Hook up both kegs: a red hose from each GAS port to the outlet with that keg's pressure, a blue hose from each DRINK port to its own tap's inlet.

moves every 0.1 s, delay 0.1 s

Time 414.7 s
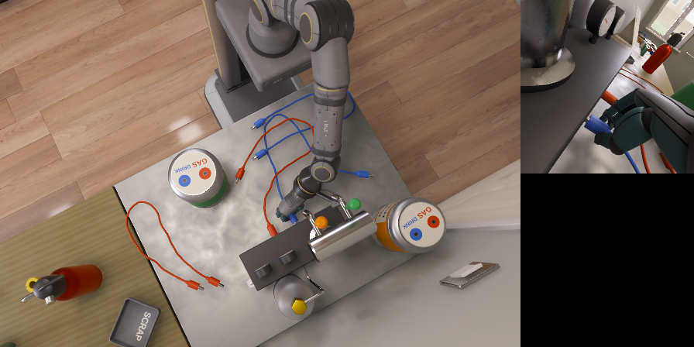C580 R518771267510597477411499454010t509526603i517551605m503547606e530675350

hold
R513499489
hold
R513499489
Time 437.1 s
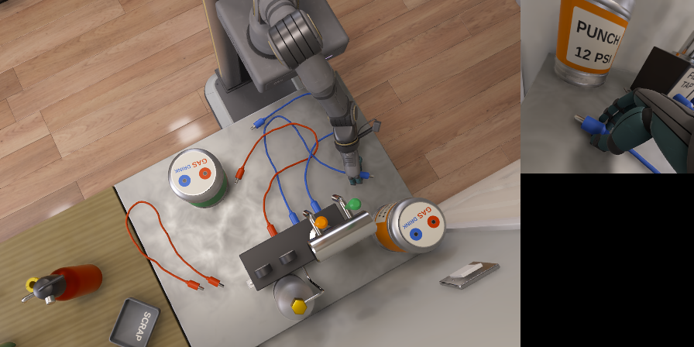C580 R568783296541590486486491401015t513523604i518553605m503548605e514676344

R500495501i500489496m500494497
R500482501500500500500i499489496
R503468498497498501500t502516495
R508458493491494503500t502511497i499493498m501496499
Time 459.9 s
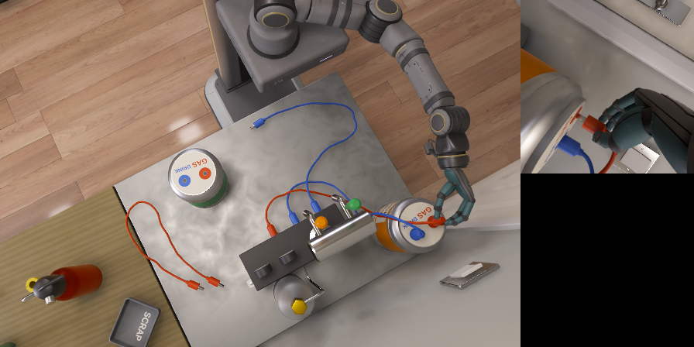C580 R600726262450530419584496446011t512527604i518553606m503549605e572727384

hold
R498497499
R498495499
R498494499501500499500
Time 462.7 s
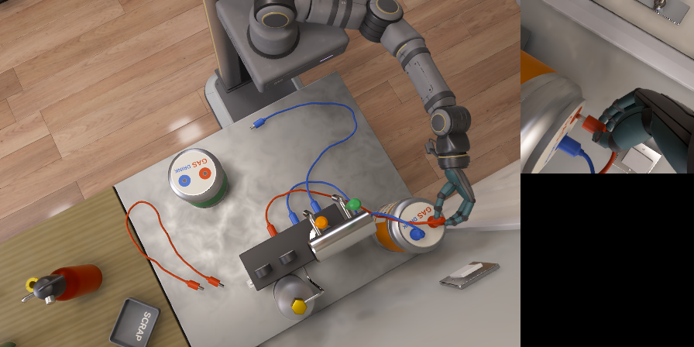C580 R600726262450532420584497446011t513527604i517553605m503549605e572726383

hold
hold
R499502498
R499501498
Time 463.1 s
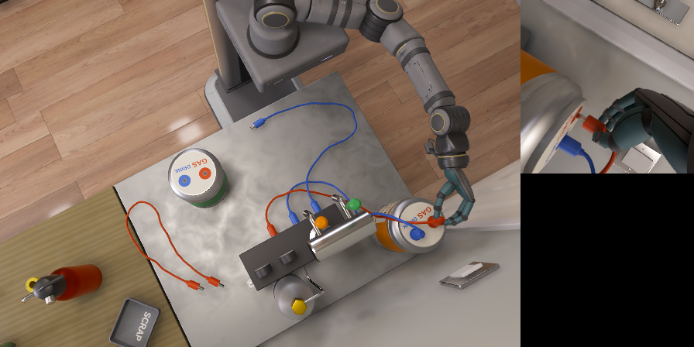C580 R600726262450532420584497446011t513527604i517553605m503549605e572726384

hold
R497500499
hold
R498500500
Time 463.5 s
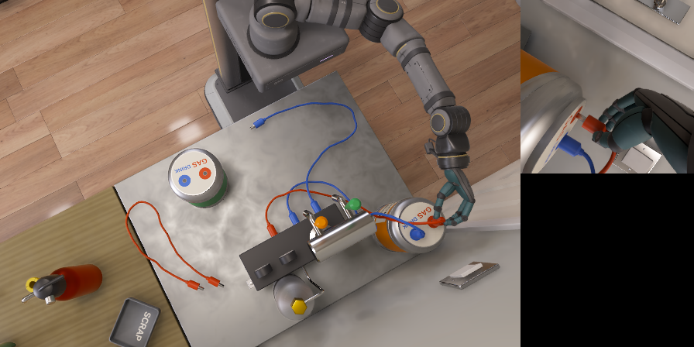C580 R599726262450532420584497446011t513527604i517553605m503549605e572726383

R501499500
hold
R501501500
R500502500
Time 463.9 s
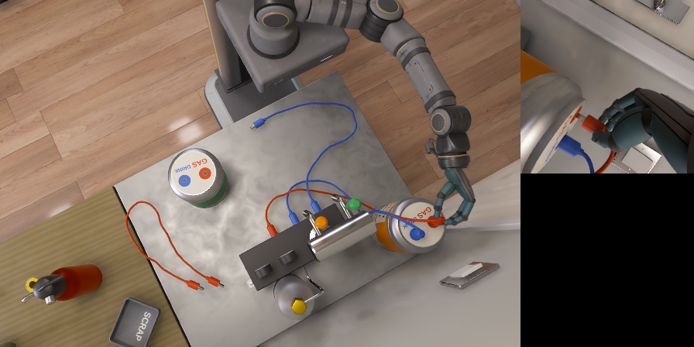C580 R600726262450532420584497446011t513527604i518553605m503549605e572726384

R499503500t501512496i500491497m500496498
R499503500
R499503499
R499503499i499492497
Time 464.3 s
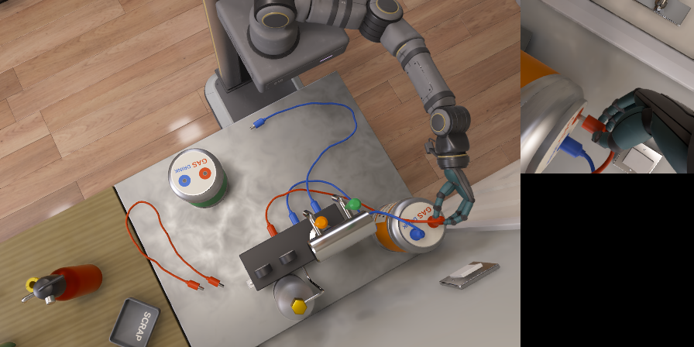C580 R600727262450532420584497446011t513526604i518552605m503549605e572726384

R499504499t501513496
R499504499t502515495i499490497
Rt502517495i500489497m500495498
R500504499t503518494i500488496
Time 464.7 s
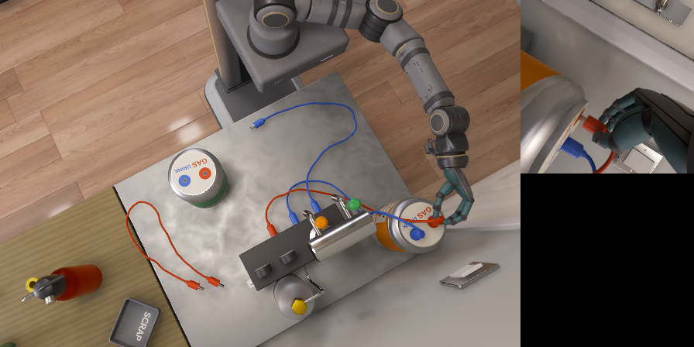C580 R600727262450532420584497446011t512527604i517553605m503549605e572727384

hold
R499504499m501494497
hold
R499503498
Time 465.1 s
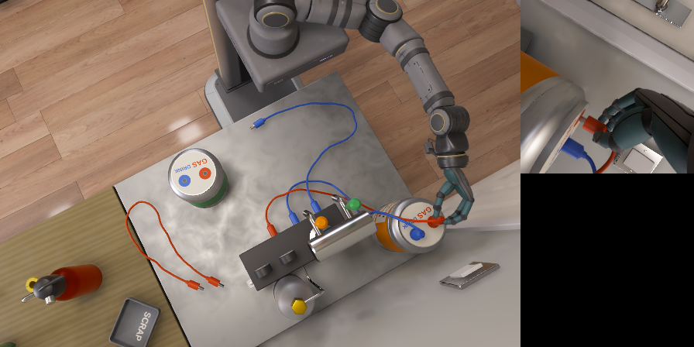C580 R600727262450532420584497446011t512527604i518552605m503549605e572727384

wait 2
R499501499
R499502499
R499503499
hold
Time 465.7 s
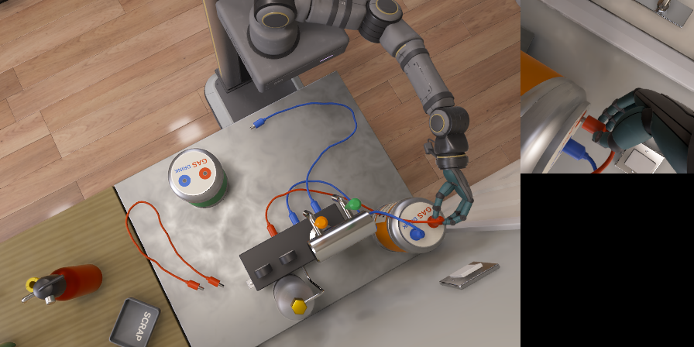C580 R600728262450532420584497446011t512527604i518552605m503549605e572727384

R499503499
R499504499
hold
hold
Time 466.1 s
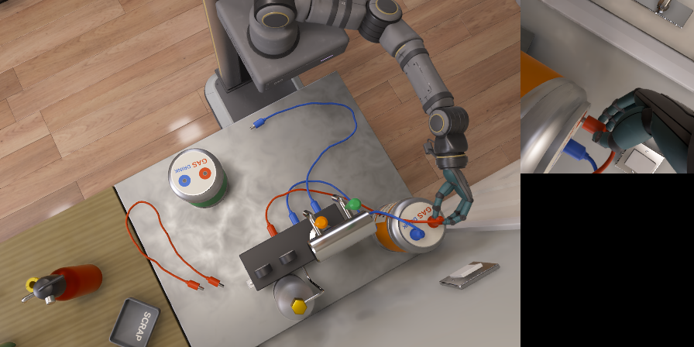C580 R600728262450532420584497446011t512527604i518552605m503549605e572727384

hold
R499500499500500500500
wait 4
R499502499
R499504499t503527488i498482493m501491496
R499506499t505537479i498475487m501487493
R499508499t506538478i499474487m501486493
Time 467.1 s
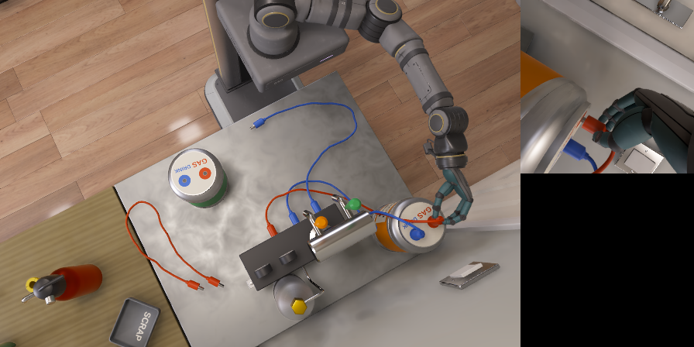C580 R600728262450531419584496446011t512528604i517552605m503550605e572728384

R499510499
R498511499
R498513499t506536479
R498514499
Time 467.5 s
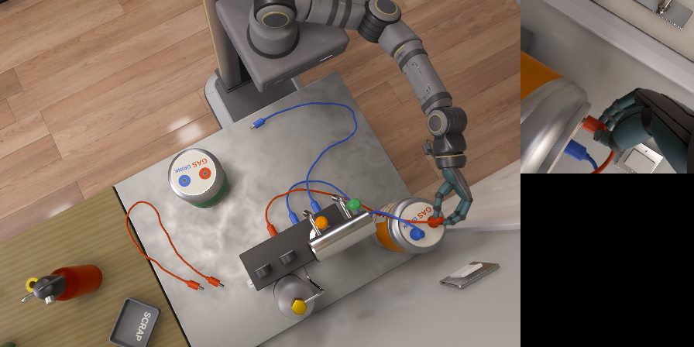C580 R600729262450531419584495446010t512529604i517552605m504551606e572728384

hold
R498512499
hold
hold
R498513498
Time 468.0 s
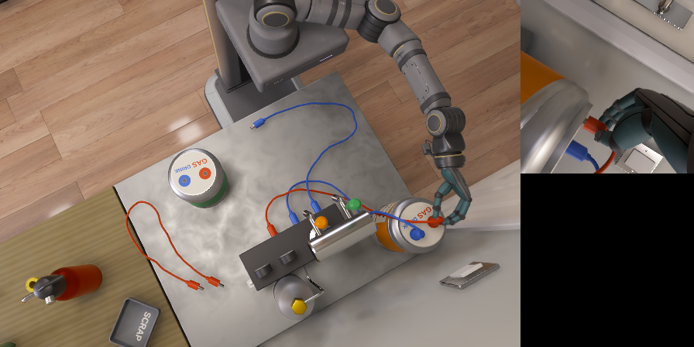C580 R600729263450530419584495447010t511529604i517553605m505552606e572729385

hold
R497514497
R498512497
hold
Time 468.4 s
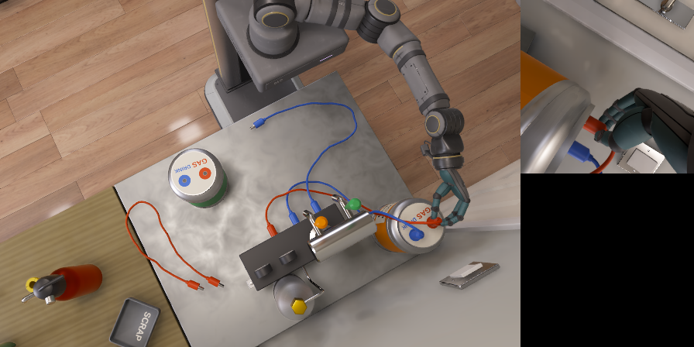C580 R599730262450530419584495446010t511529604i517552605m505552606e571729385

hold
hold
hold
hold
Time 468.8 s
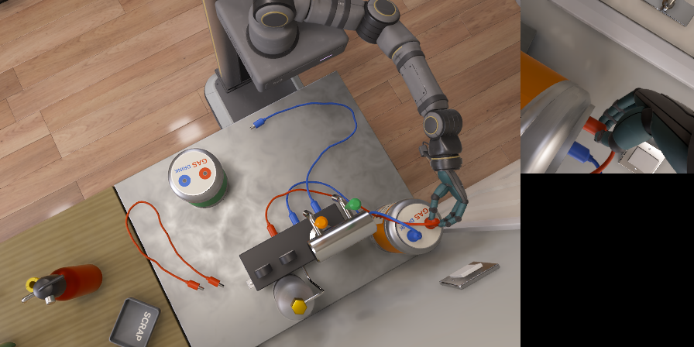C580 R598730262450530419584495446010t510529604i517552605m505551606e571729384

R503511500t506529486i500480491m499488494
R503509500t502511497i500493498m500496498
R503506500t500499500i501500500m501501500
R503502500t501499500i501501500m502502500
R503499500t501499499i501502500m501503500
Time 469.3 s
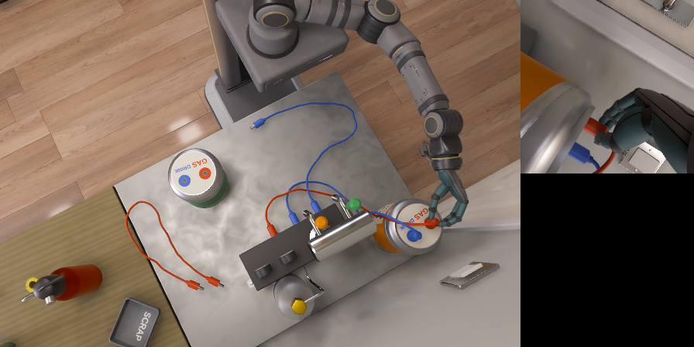C580 R599731262450531419584496446013t509526604i516553605m504552606e571729384

R502496500t502499499i500503500m501503500
Rt502496500i500506500m500505500
Rt503494500i500507500m500507500
Ri501504500m499505499
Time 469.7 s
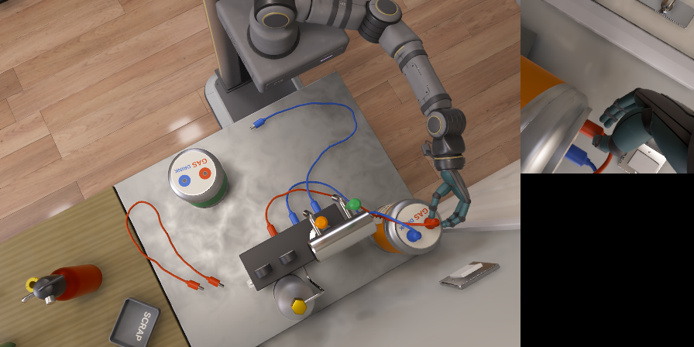C580 R599730262450532420584497446022t510522604i517557605m505557606e572728384

Rt502497500m499502499
Rt501500500
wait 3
R499500499
hold
hold
R505499510t500499500i500501500m500501500
R512499522
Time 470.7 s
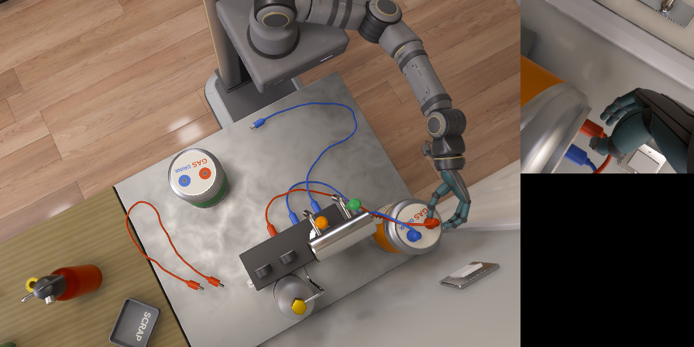C580 R599730262450532420584497446028t512519604i518560605m504560605e572728384

R521497537
R522495547501501499500
R511488552503505497500
R494481553506510494500
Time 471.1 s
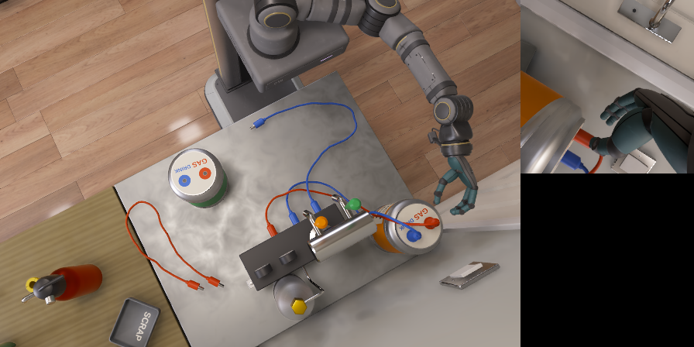C580 R605729272450532420584497446030t512518604i518561605m504561605e572730391

R475476549507514491500
R462474544507516488500
R453476540506516486500
R449477538506515485500
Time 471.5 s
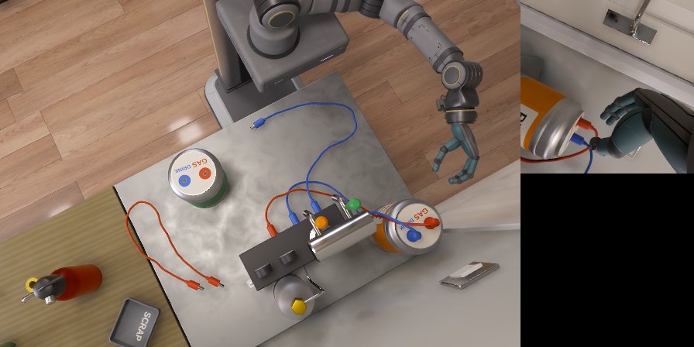C580 R600723289444542428577493436030t512518604i518561605m504561605e571729403

R447478537505514484500
R447479537505513483500
R448482538504511483500
R451485538503509483500
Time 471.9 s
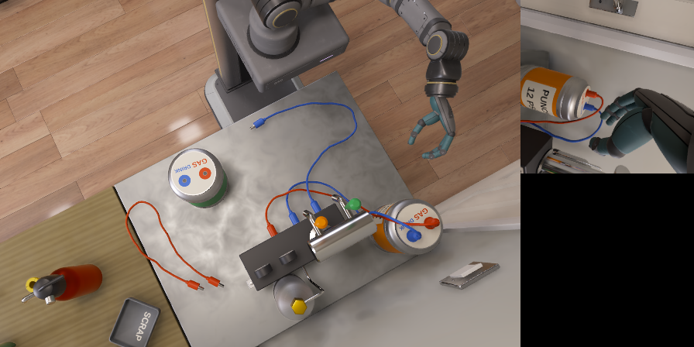C580 R586717301442554439565486426030t512518604i518561605m504561605e569727415

R458489534501506485500
R467493528500504488500
R479496518500502493500
hold
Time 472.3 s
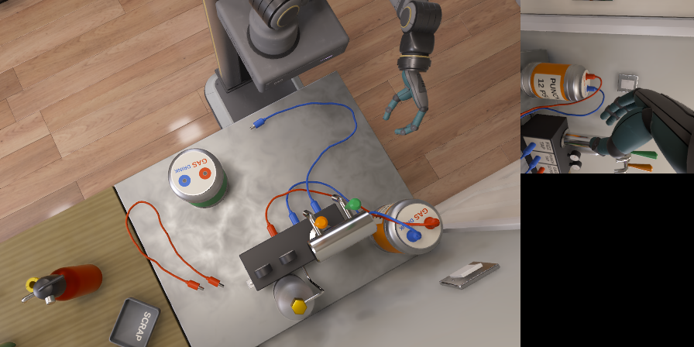C580 R570712315449567445554475420030t512518604i518561605m504561605e564726425

hold
hold
R499500498500500500500
hold
hold
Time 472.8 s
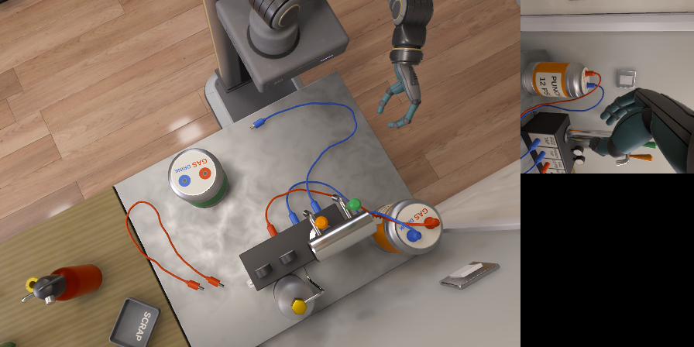C580 R568712317451568446553474419030t512518604i518561605m504561605e562727428

B500498500
B499493500
B497484500
B495475500
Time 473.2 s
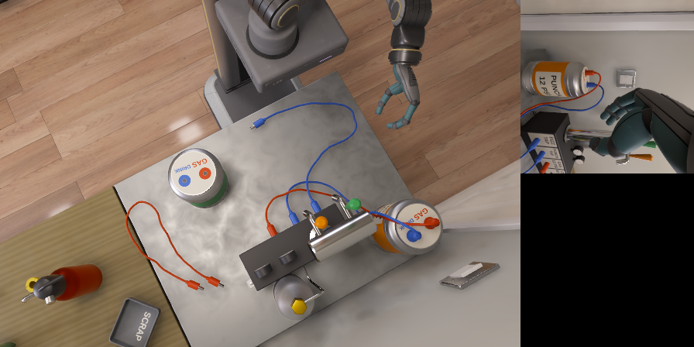C580 R566712317451568446553474419030t512518604i518561605m504561605e562726427

B494466500
B493459500
B491451500
B490445499
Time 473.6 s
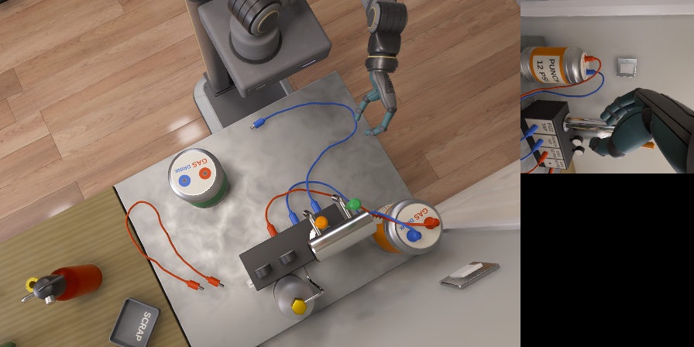C580 R552712312451568446553474419030t512518604i518561605m504561605e550726424

B489439499
R499500499 B489434500
B488430500
B487427500
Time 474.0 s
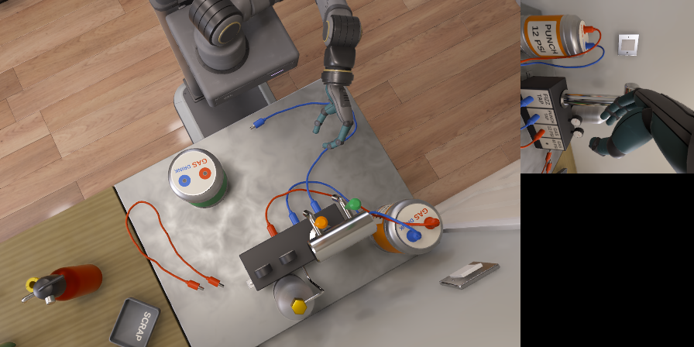C580 R528712305451568446553474419030t512518604i518561605m504561605e527726417

B486425499
B486424500
B487425500
B487426500
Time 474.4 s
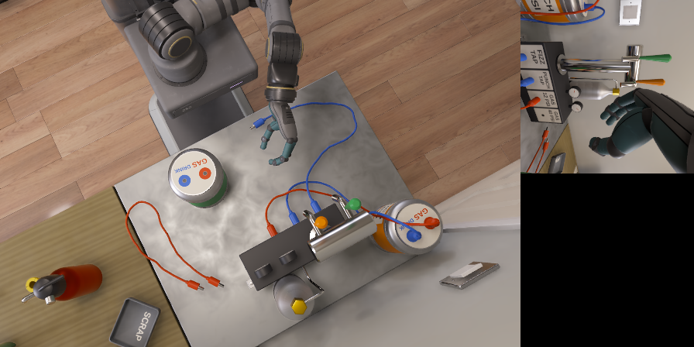C580 R499712296451568446553474419030t512518604i518561605m504561605e498727408

B487428499
B488431499
B489436500
B490441500
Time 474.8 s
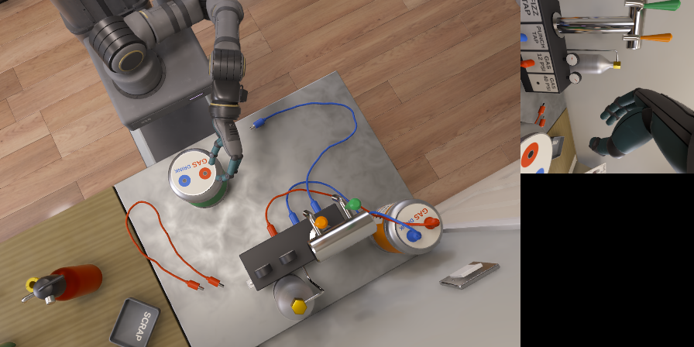C580 R474712289451568446552474419030t512518604i518561605m504561605e469727400

B490448500
B492454500
B493462500
B495470500
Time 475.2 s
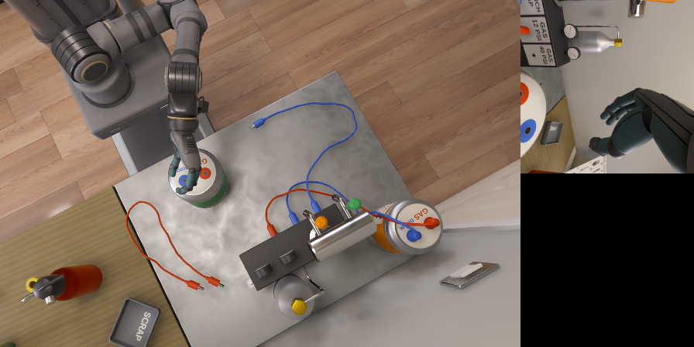C580 R453712283451568446552474419030t512518604i518561605m504561605e448727393

B496479500
B498487500
hold
hold
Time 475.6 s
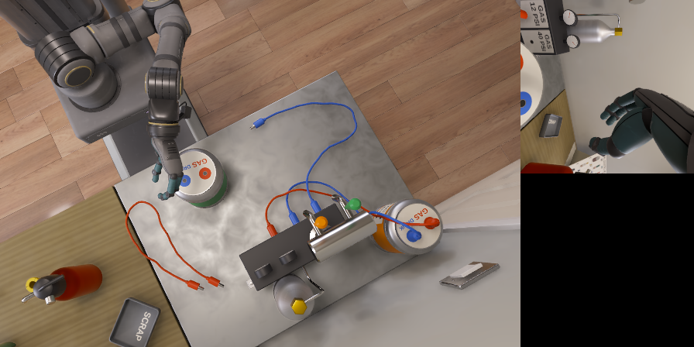C580 R443712280451568446552474419030t512518604i518561605m504561605e439727390

hold
hold
hold
R498502486502498496500i500499500
R498504471504496492500t501504500i500497500m500498500
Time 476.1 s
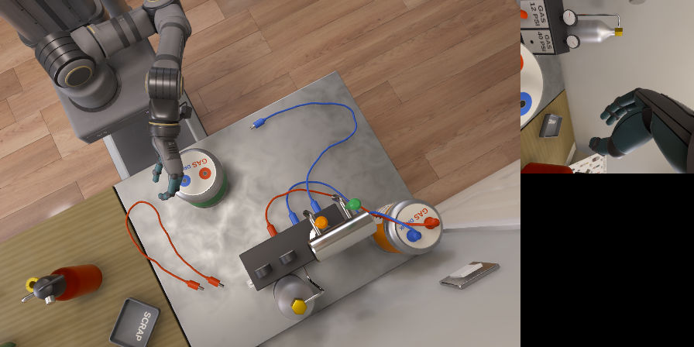C580 R444712280451568446552474419030t512518604i518561605m504561605e439727390

R497508453505493486500t500501501i500498500
R497511443505492482500t500503500i500498500
R497514439503492479500t501507499i500495499m500497499
R497517439502493477500t501500500i500501500m499500500e512461454
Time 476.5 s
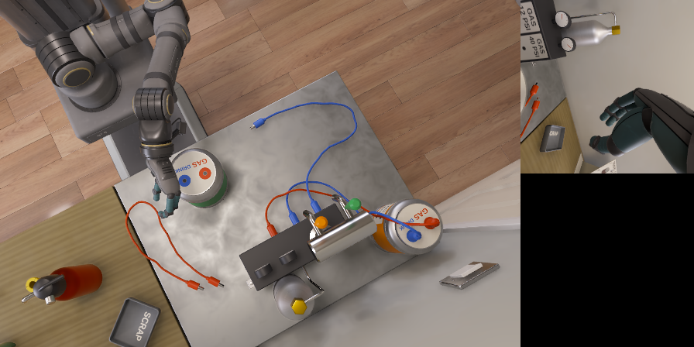C580 R444714270460575447554472420026t513520604i518559605m504559605e443716384

R499519442499496476500t500498500i500501500e510475453
R501522446497498476500e509489454
R503523451495502476500e508503460
R504524456494505477500e508515467
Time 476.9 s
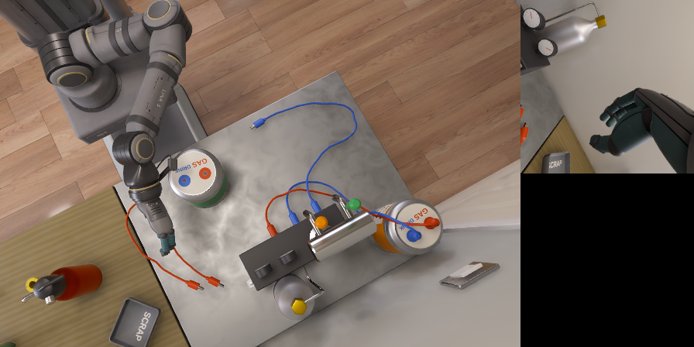C580 R444721249487583446549458424025t513521604i518558605m503559605e446706369

R505525462494509478500
R507525466494512479500
R509525470496514480500
R510525473497515481500
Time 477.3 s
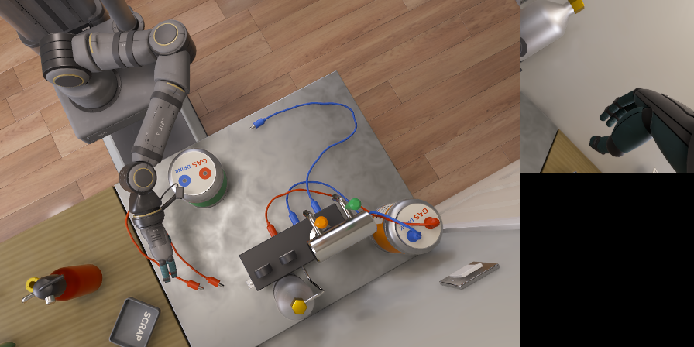C580 R446729235503580441530443424026t513520604i518558605m503559605e448710359

R510525476500516482500
R511524478502517483500
R511524481506517483500
R511524484509516484500
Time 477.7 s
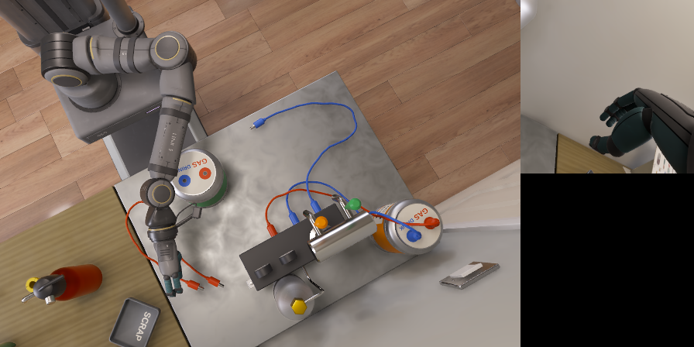C580 R450737226509578438503438422026t513520604i518558605m503559605e448710353

R511525487512515485500
R511526490514514486500m501500500
R512526494516512487500
R511527497517510487500
